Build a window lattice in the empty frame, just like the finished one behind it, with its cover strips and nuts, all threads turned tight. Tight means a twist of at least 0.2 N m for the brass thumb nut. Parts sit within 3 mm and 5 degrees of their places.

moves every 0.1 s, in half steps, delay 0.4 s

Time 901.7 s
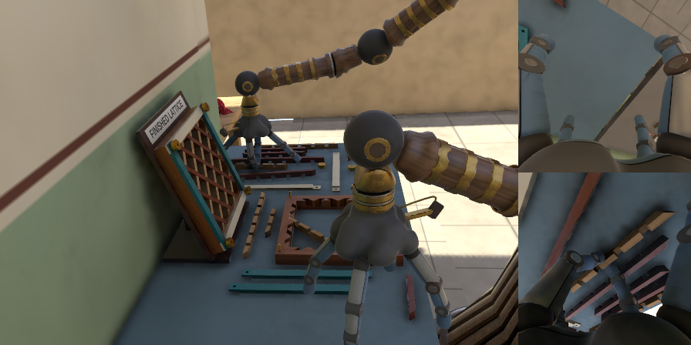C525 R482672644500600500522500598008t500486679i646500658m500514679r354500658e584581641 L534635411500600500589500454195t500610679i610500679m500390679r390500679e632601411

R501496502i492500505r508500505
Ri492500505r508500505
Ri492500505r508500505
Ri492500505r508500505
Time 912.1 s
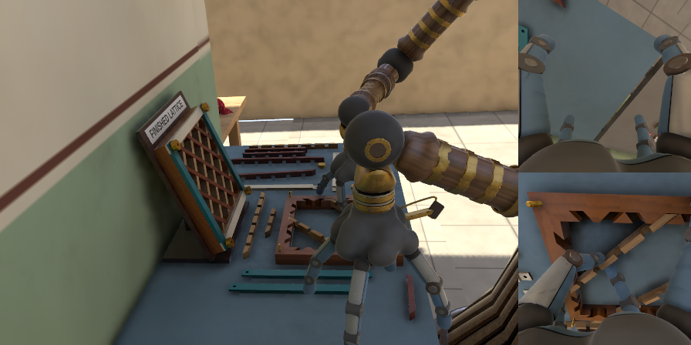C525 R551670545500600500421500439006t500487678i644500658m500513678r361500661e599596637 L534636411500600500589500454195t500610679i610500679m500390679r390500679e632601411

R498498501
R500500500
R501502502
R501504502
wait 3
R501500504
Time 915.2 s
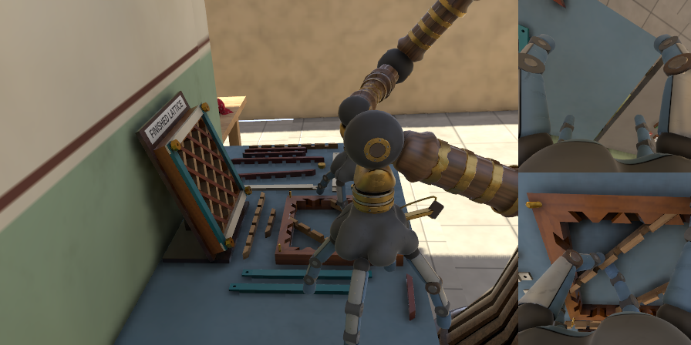C525 R551670545500600500421500439006t500487678i644500658m499513678r361500661e599596637 L534636411500600500589500454195t500610679i610500679m500390679r390500679e632601411

R503506500
R503504500i499500500
hold
R501504502i499500501
R498502501i497500502
R496502501
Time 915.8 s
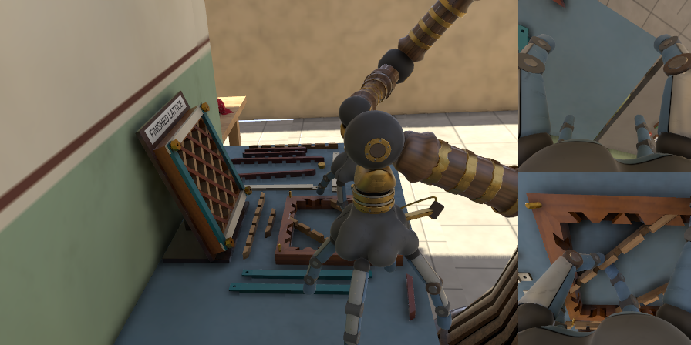C525 R551670545500600500421500439006t500487678i643500659m500513678r361500661e599596637 L534636411500600500589500454195t500610679i610500679m500390679r390500679e632601411

R497500503i498500501
R498498504
R501500504
R503502503
R503504503
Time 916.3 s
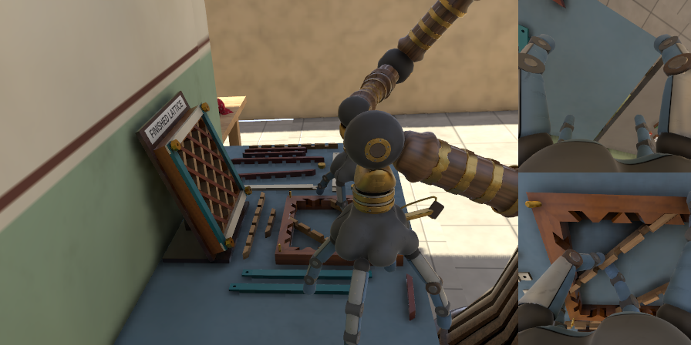C525 R551670545500600500421501439006t500487678i640500661m500512678r361500661e599596637 L534636411500600500589500454195t500610679i610500679m500390679r390500679e632601411

hold
R501506502
R500504503
R501502504
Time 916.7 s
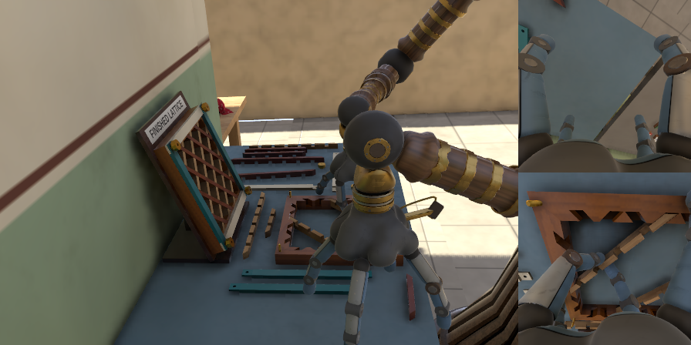C525 R550670545500600500421500439006t500487678i640500660m500513678r361500661e599596637 L534636411500600500589500454195t500610679i610500679m500390679r390500679e632601411

hold
R503502503
R503504503
hold
R503506503
R504504505
R504502505
hold
R501504502
hold
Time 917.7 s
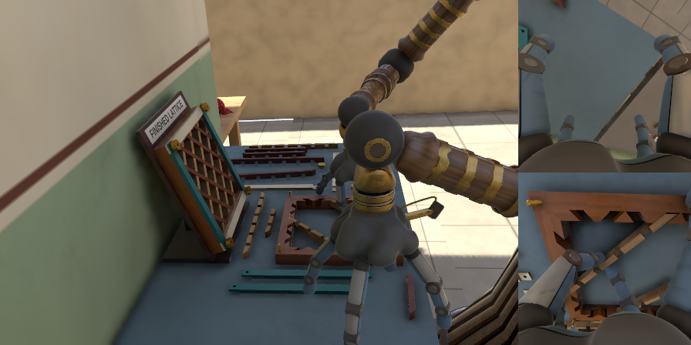C525 R550670545500600500421500439006t500487678i640500660m500513678r361500661e599596637 L534636411500600500589500454195t500610679i610500679m500390679r390500679e632601411

R501506502
hold
R504504505
R504502505
R504502502
R503504500
hold
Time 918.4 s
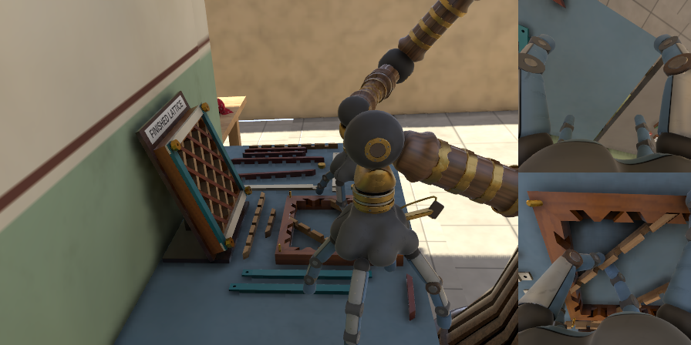C525 R550670545500600500421500439006t500487678i640500660m500513678r361500661e599597637 L534636411500600500589500454195t500610679i610500679m500390679r390500679e632601411

R503506503
R504506502
R507504502
R504502502
hold
R504506502
hold
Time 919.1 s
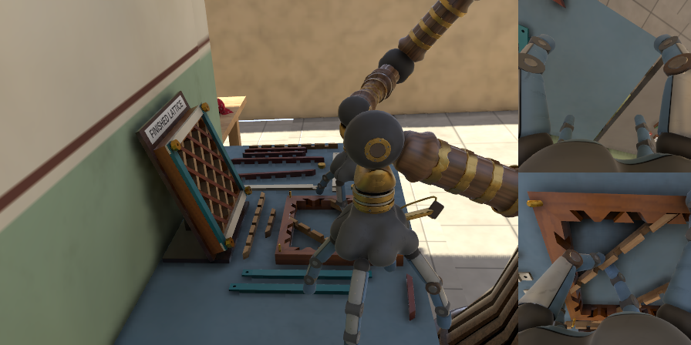C525 R551670545500600500421500439006t500488678i640500660m500513678r361500661e599597637 L534636411500600500589500454195t500610679i610500679m500390679r390500679e632601411

R503506500
R504506502
R506502501
hold
R504504499
R503506500
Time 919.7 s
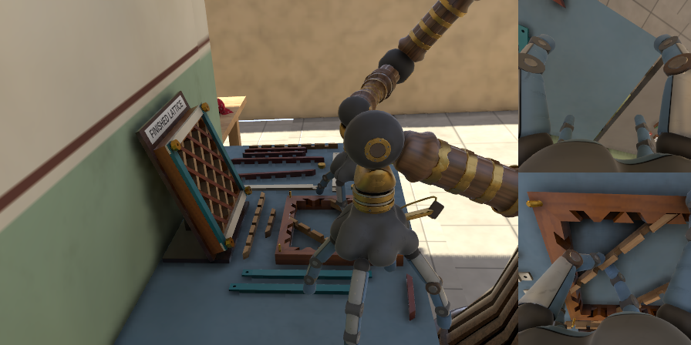C525 R551670545500600500421500439006t500488678i640500660m500513678r361500661e599597637 L534636411500600500589500454195t500610679i610500679m500390679r390500679e632601411

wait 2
R504504499
R507502497
hold
R506502498
R505500496
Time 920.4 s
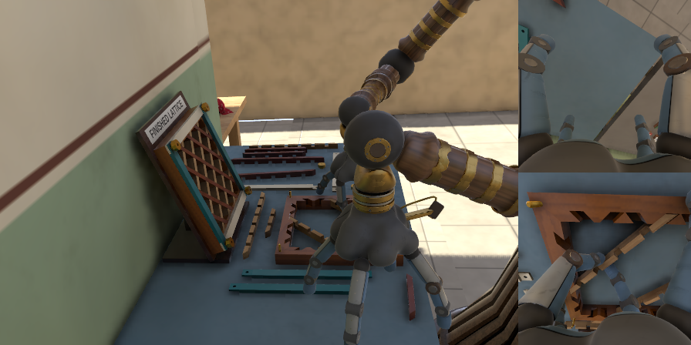C525 R551670545500600500421500439006t500487678i640500660m500513678r361500661e599597637 L534636411500600500589500454195t500610679i610500679m500390679r390500679e632601411

R504502499
R504504502
hold
R504506502
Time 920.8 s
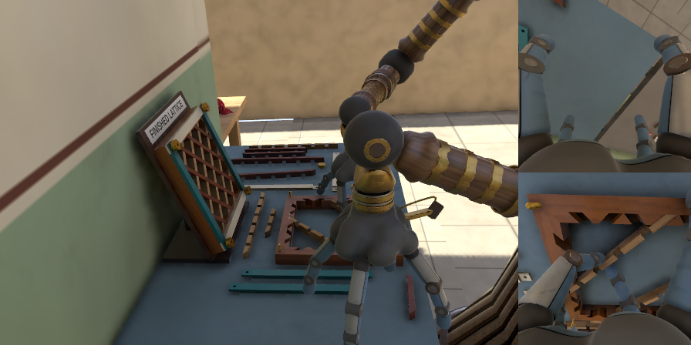C525 R551670545500600501421500439006t500487678i640500660m499513678r361500661e599597636 L534636411500600500589500454195t500610679i610500679m500390679r390500679e632601411

hold
R506506501
R503504497
R503502497
R503502497
R500500497
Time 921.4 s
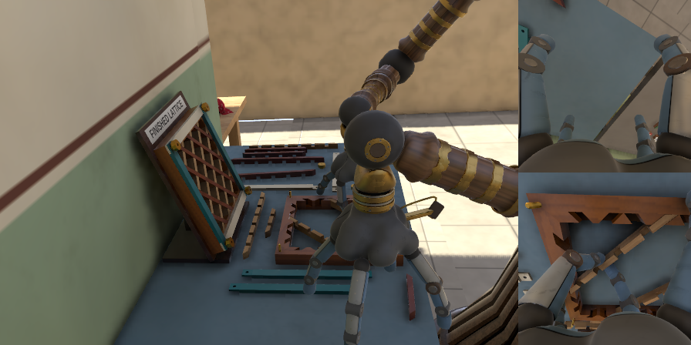C525 R551670545500600500421500439006t500488678i640500660m500513678r361500661e600597637 L534636411500600500589500454195t500610679i610500679m500390679r390500679e632601411

R502500499
R501502502
R501504502
hold
R503506500
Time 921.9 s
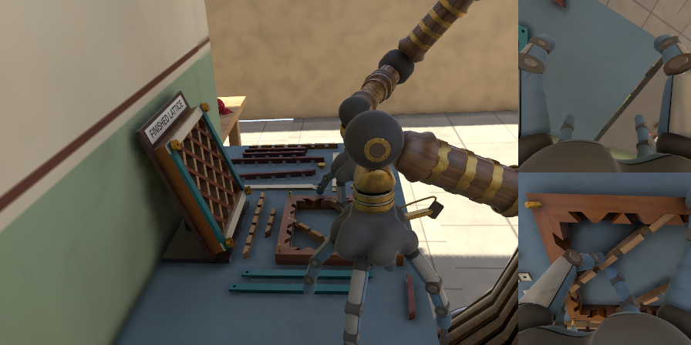C525 R551670545500600501421500439006t500487678i640500660m500512678r361500661e599597636 L534636411500600500589500454195t500610679i610500679m500390679r390500679e632601411

R500504500
R497502500
R496502498
R496500501
R497498503
R500500503
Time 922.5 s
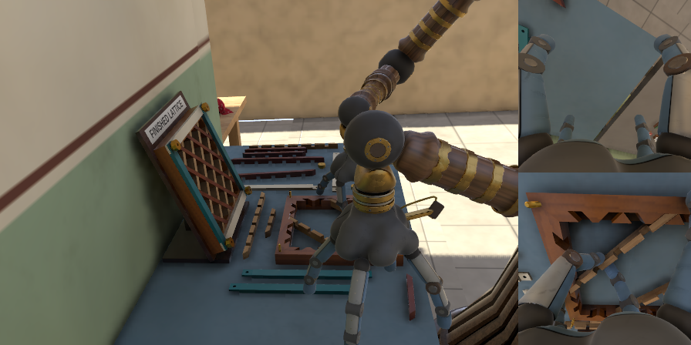C525 R551670545500600500421501439006t500487678i640500660m500512678r361500661e599597636 L534636411500600500589500454195t500610679i610500679m500390679r390500679e632601411

R501502502
R501504502
hold
R501506502
R500504503
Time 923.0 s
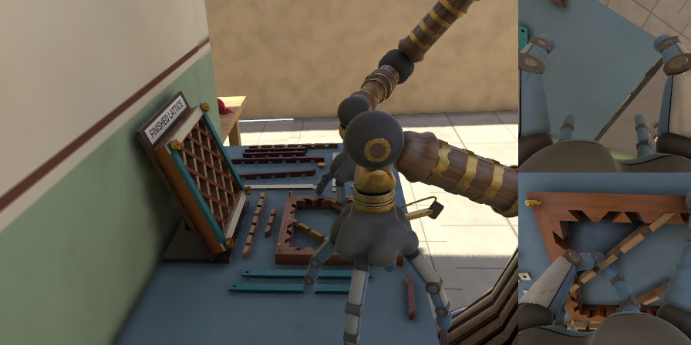C525 R550670545500600500421500439006t500486679i640500660m500512678r361500661e599597636 L534636411500600500589500454195t500610679i610500679m500390679r390500679e631601411

R495500504
R500502503
hold
R501504502
R503506503
hold
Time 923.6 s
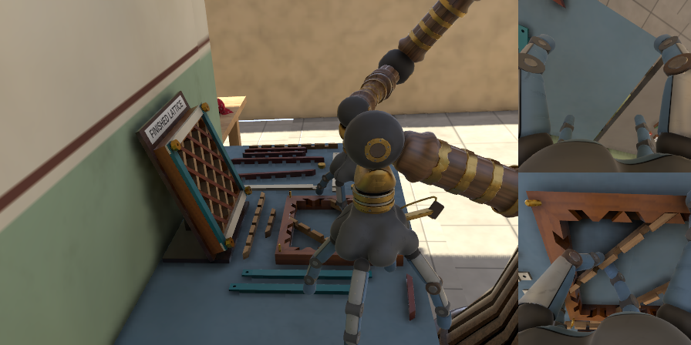C525 R550670545500600500421500439006t500486678i640500660m500512678r361500661e599597636 L534636411500600500589500454195t500610679i610500679m500390679r390500679e631601411

R500504503
R499502506
R498502507
R496502508
R499500508
R501500504
R501502502
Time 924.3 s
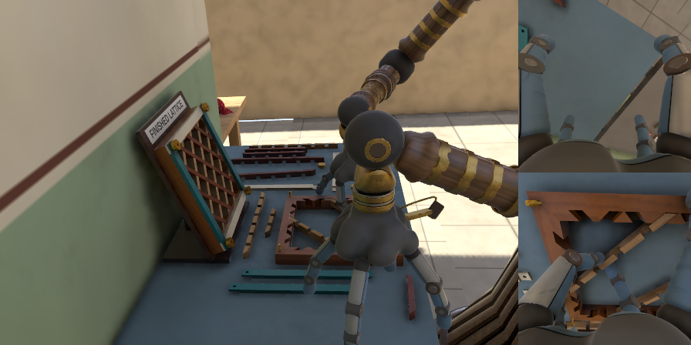C525 R550670545500600500421500439006t500487678i640500660m500512678r361500661e599597637 L534636411500600500589500454195t500610679i610500679m500390679r390500679e632601411

R501504502
R501506502
hold
R501506504
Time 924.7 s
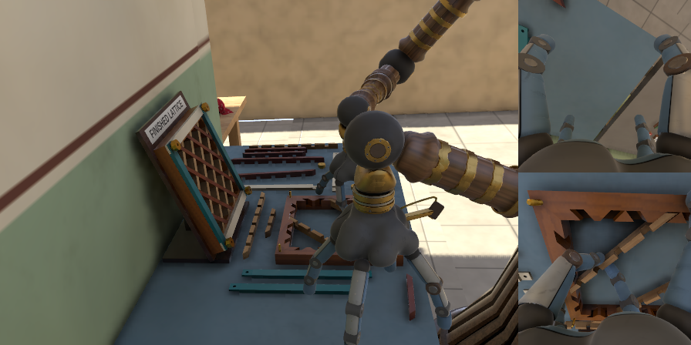C525 R550670545500600500421500439006t500487678i640500660m500512678r361500661e600597637 L534636411500600500589500454195t500610679i610500679m500390679r390500679e632601411

R502504506
R502502509
R502502509
R503500507
R504500505
R504502502
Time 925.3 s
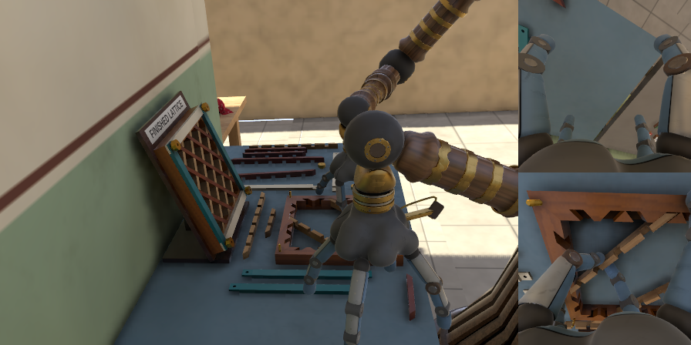C525 R550670545500600500421500439006t500487678i640500660m500513678r361500661e600597637 L534636411500600500589500454195t500610679i610500679m500390679r390500679e632601411

R503504503
R503506503
hold
R503506503
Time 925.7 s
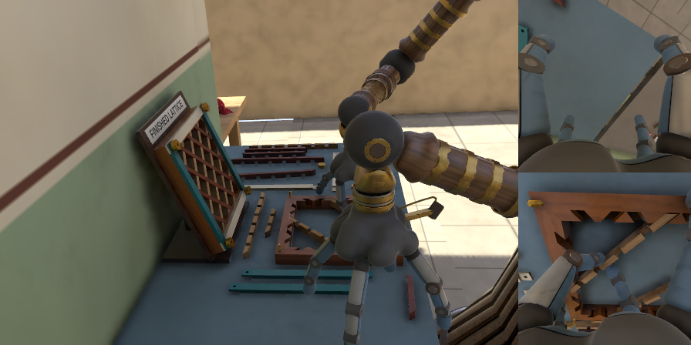C525 R550670545500600500421500439006t500488678i640500660m500513678r361500661e600597637 L534636411500600500589500454195t500610679i610500679m500390679r390500679e632601411

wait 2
R501506502
hold
R503504503
R505500503
R505502503
R504504502
R504504502
R503506503
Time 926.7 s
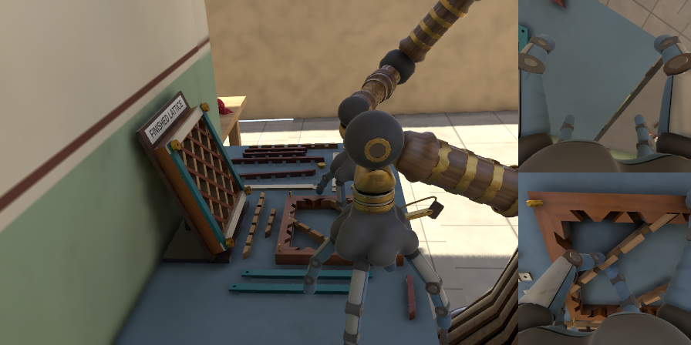C525 R551670545500600500421500439006t500487678i640500660m500513678r361500661e600597637 L534636411500600500589500454195t500610679i610500679m500390679r390500679e632601411

hold
R507504502
R508502504
R509502505
R511502504
R508500501
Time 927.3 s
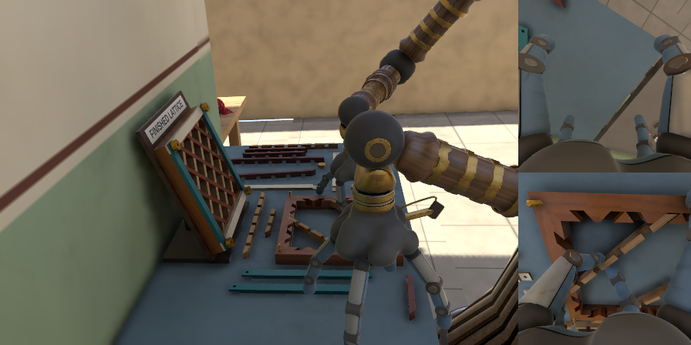C525 R551670545500600500421500439006t500488678i640500660m500513678r361500661e600597637 L534636411500600500589500454195t500610679i610500679m500390679r390500679e632601411

R504502499
R503504500
R503504500
R503506500
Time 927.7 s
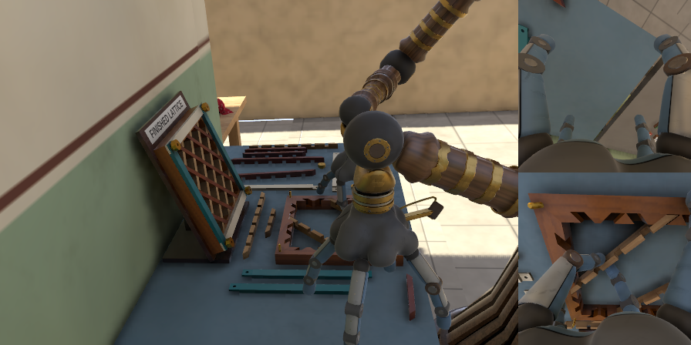C525 R551670545499600500421500439006t500488678i640500660m500514679r361500661e601598637 L534636411500600500589500454195t500610679i610500679m500390679r390500679e632601411

hold
hold
R504506502t500507496m500488494r499500500
Rt500501500m500499500r499500500
R504508502t500499500m500501500r501500500
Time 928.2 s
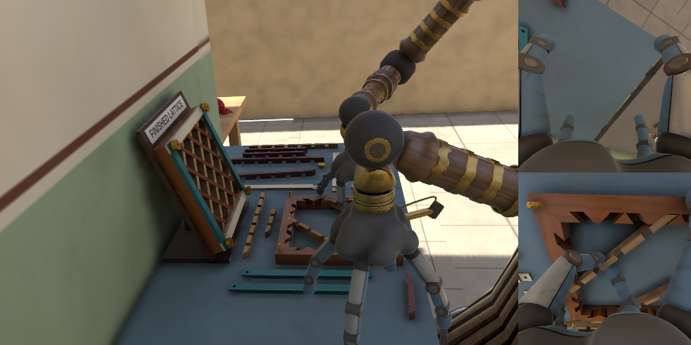C525 R551671545500600500421500439006t500488678i640500660m500513678r361500661e600597637 L534636411500600500589500454195t500610679i610500679m500390679r390500679e632601411

Rt500498500m500501500
Rt500498499m500501499
Rt500498499m500502499
Rt500496500i502500499m500504499r501500501
Rt500496501i501500501m500504500r496500499
Rt500496501i505500497r491500494
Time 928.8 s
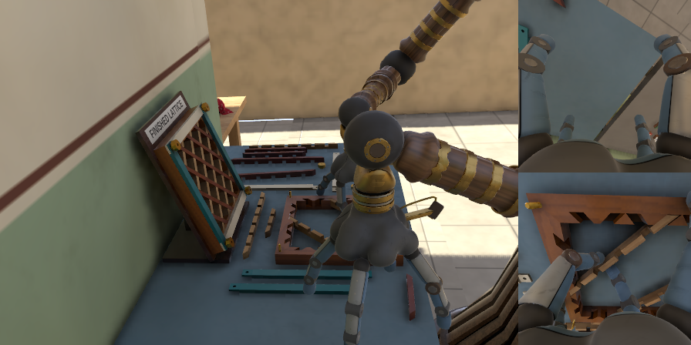C525 R551671545500600500421500439011t500485678i641500660m500516679r362500662e601598637 L534636411500600500589500454195t500610679i610500679m500390679r390500679e632601411

Ri501500500r495500497
Ri501500500r497500498
Ri501500500
hold
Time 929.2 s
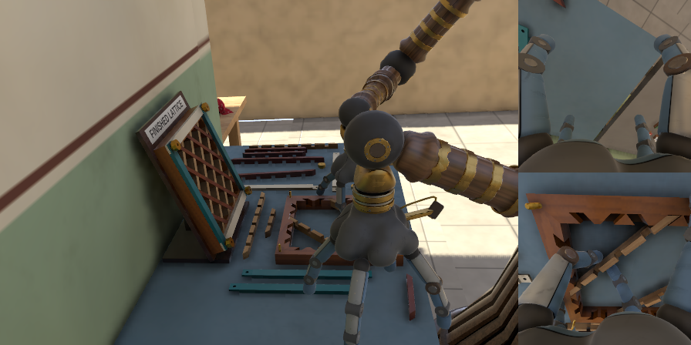C525 R551672545500600500421500439019t500481678i644500658m500520678r357500659e601598637 L534636411500600500589500454195t500610679i610500679m500390679r390500679e632601411

R503498500
R503496500
R501492502i501500499
R503482503
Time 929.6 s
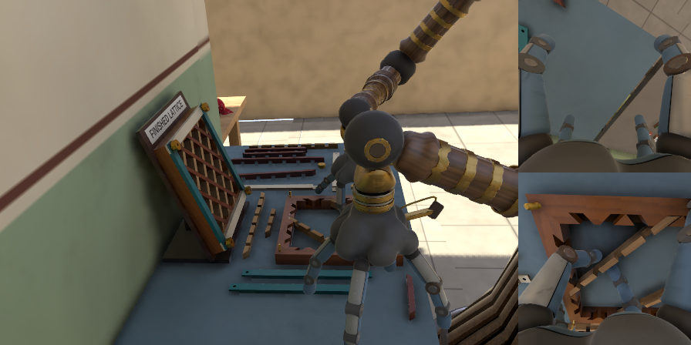C525 R551672545500600500421500439021t500480679i646500658m500520678r354500657e601598637 L534636411500600500589500454195t500610679i610500679m500390679r390500679e632601411

R504466505
R510452515500490500500i502500498
R523444535500468500500
R534450555499446498500
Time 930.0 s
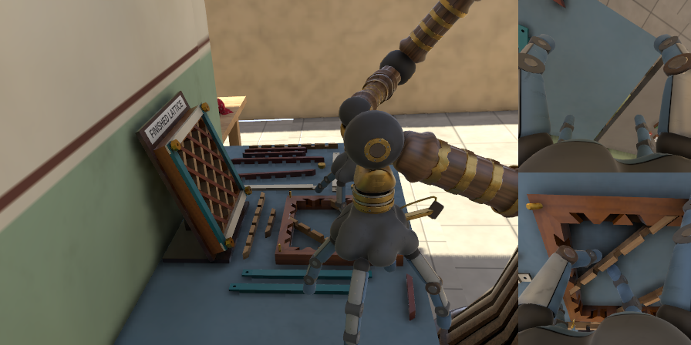C525 R551670545500600500421500439021t500480679i644500659m500520678r354500657e600597637 L534636411500600500589500454195t500610679i610500679m500390679r390500679e632601411

R540468565499426498500e488438584
R544486570500414500500e487426588
R544496573502412499500i503500497
R545498571500412497500
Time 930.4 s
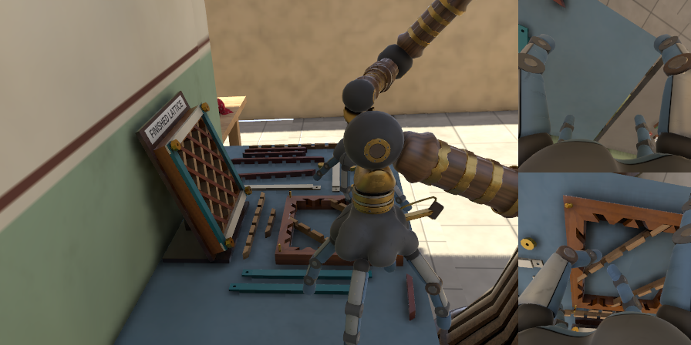C525 R555659552500600500437500422021t500480679i644500659m500520679r354500657e600592647 L534636411500600500589500454195t500610679i610500679m500390679r390500679e632601411

R544500570500410497500
R545500571500410497500
R545500571500412497500
R545500571500412497500
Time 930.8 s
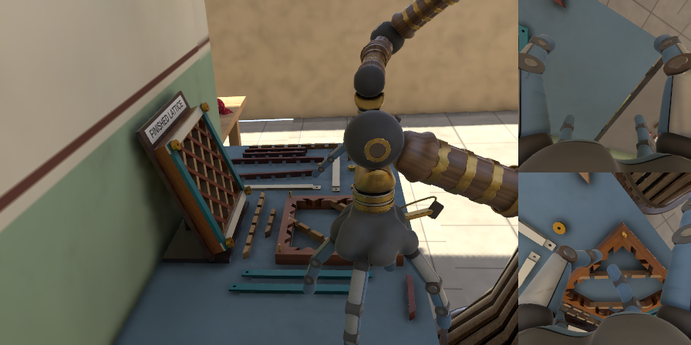C525 R565657567499600500499500400021t500480679i644500660m500520679r354500657e598575665 L534636411500600500589500454195t500610679i610500679m500390679r390500679e632601411

R544500570500412500500
R544502570500414500500
R544508570500416497500
R539520564500426497500
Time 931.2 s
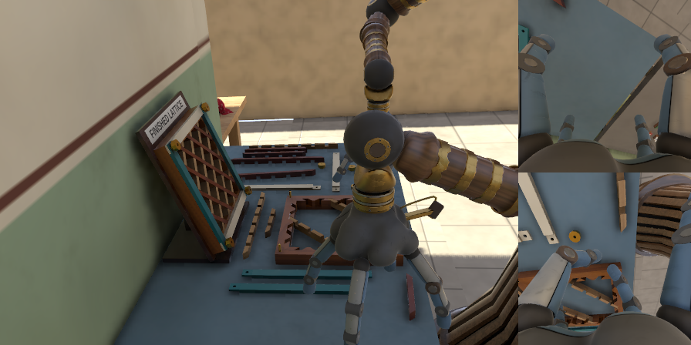C525 R575657583500600500564500423021t500480679i644500660m500520679r354500657e597555679 L534636411500600500589500454195t500610679i610500679m500390679r390500679e631601411

R530536550500450500500
R522542534500472500500
R511536517
R504524505
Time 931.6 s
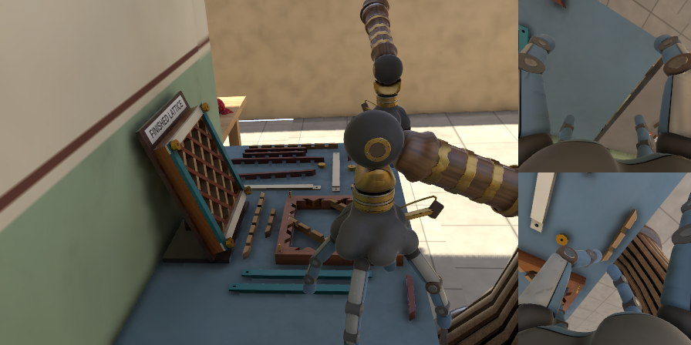C525 R584659597500600500597500476021t500480679i644500660m500520679r354500657e596536686 L534635412500600500589500454195t500610679i610500679m500390679r390500679e631601411

R503510500
hold
hold
hold
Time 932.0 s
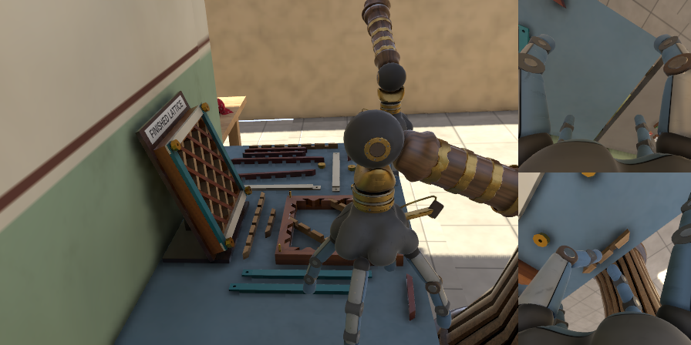C525 R587667602500600500599500488021t500480679i644500660m500520679r354500657e597537686 L534635412500600500589500454195t500610679i610500679m500390679r390500679e631601411

R503514500500498500500t500505500i502500498m500496500
R503526500
R500522500t500505500m500495500
R500512500t500505500i503500497m500495500
Rt500505500m500495500
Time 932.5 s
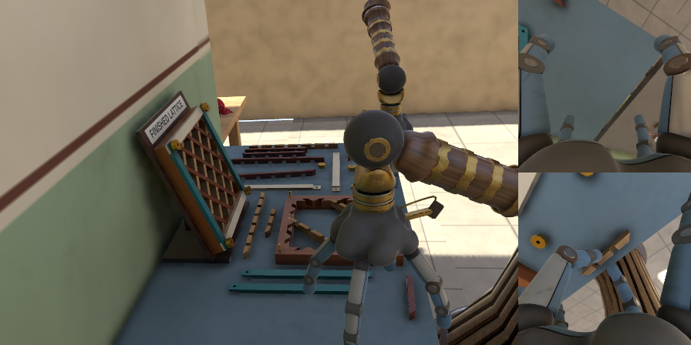C525 R587668602500600500599500488021t500480679i644500660m500520679r354500657e597538686 L534635412500600500589500454195t500610679i610500679m500390679r390500679e631601411

R503502500t500501500m500499500
Rt500505497i502500498m500492495r502500502
Rt500510493i499500501m500484490r507500506
Rt500514491i495500504m500480487r508500506
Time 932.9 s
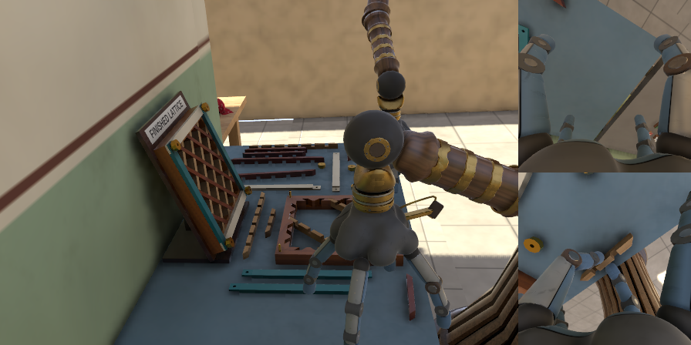C525 R587672602500600500599500489010t500486679i642500661m500515679r354500657e597540685 L534635412500600500589500454195t500610679i610500679m500390679r390500679e631601411

Ri493500506r508500506
Ri503500497r497500497
Ri503500497r497500497
Ri503500498
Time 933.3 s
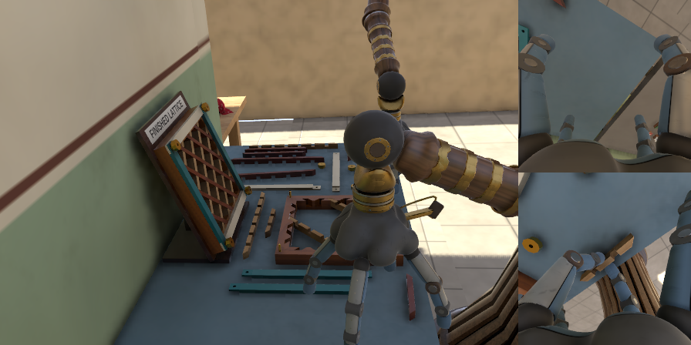C525 R587672602500600500599500489007t500487678i640500663m500514678r358500661e597540685 L534636412500600500589500454195t500610679i610500679m500390679r390500679e631601411

Ri503500497r497500497
Ri503500498r498500498
Ri503500497r499500499
hold
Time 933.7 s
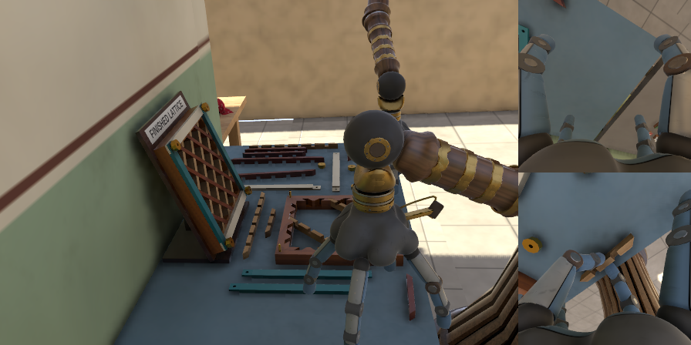C525 R587672602500600500599500489006t500488678i636500666m500513678r359500661e597540685 L534635412500600500589500454195t500610679i610500679m500390679r390500679e631601411

hold
hold
hold
R501496502
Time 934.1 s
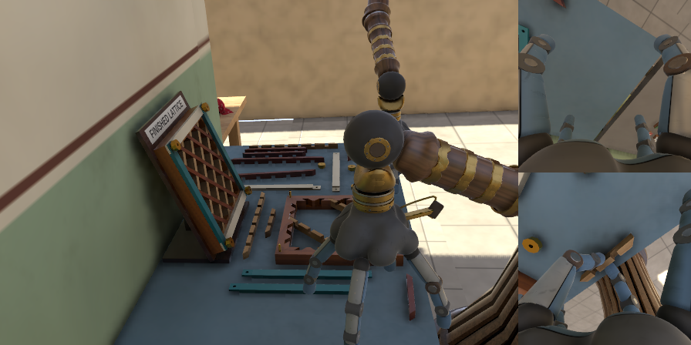C525 R587672602500600500599500489006t500488678i639500663m500513678r357500659e597540685 L534635412500600500589500454195t500610679i610500679m500390679r390500679e631601411

R501492502
R502486499
R502478499
R500464500
R495452494500502500500
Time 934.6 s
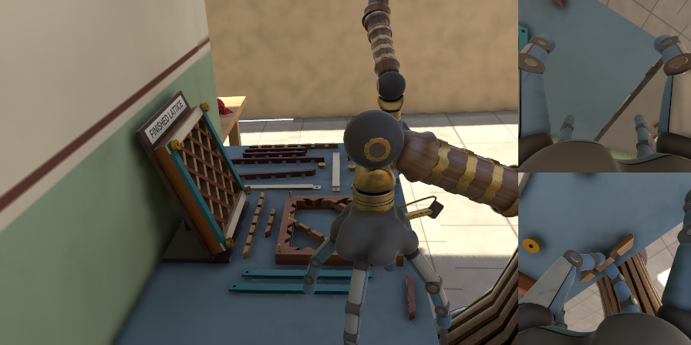C525 R587672602500600500599500489006t500488678i641500662m500513678r357500659e597539685 L534635412500600500589500454195t500610679i610500679m500390679r390500679e631601411

R480444475500510500500
R462446453500520500500
R450464438502536499500
R443482430500550500500
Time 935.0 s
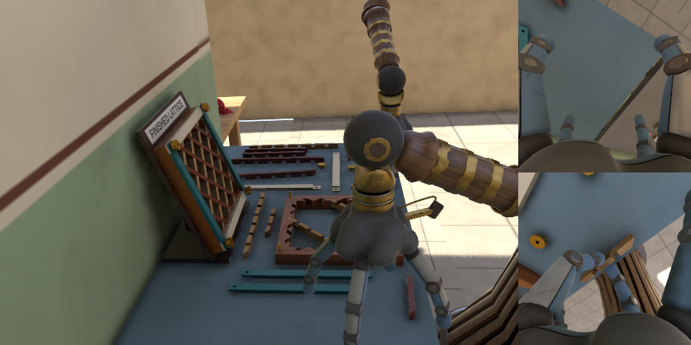C525 R586665601500600500599500488006t500488678i641500662m500513678r357500659e596534686 L534635412500600500589500454195t500610679i610500679m500390679r390500679e631601411

R443494430500556500500
R445500432500560500500
R445500432498560501500
R446500433500558503500
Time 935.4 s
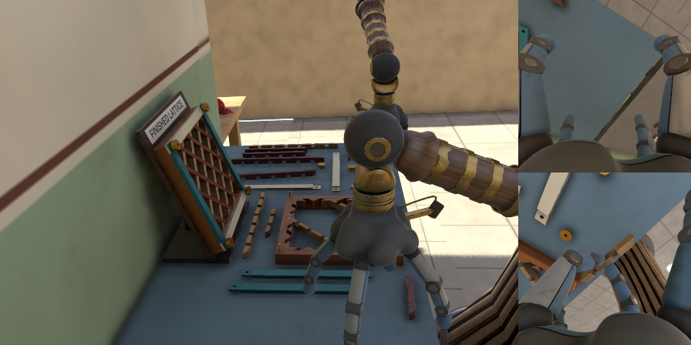C525 R577656591500600500595500467006t500488678i641500662m500513678r357500659e590538680 L534636411500600500589500454195t500610679i610500679m500390679r390500679e631601411

R446500433501558502500
R446500433501560502500
R446500433500560503500
R446500433500558503500
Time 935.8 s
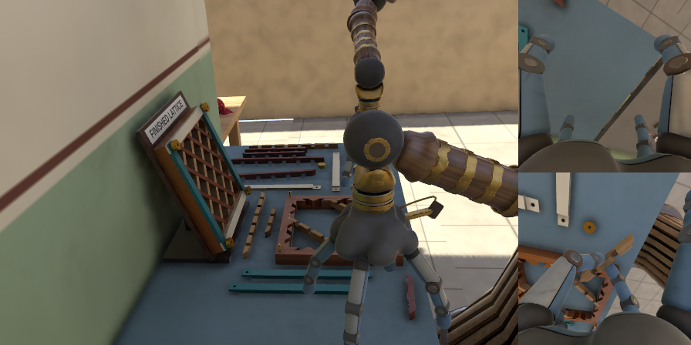C525 R564655575501600500570499429006t500488678i641500662m500513678r357500659e585552669 L534635411500600500589500454195t500610679i610500679m500390679r390500679e631601411

R446500433500558503500
R446500433500560503500
R446500433500560503500
R446498433500558503500e479526427
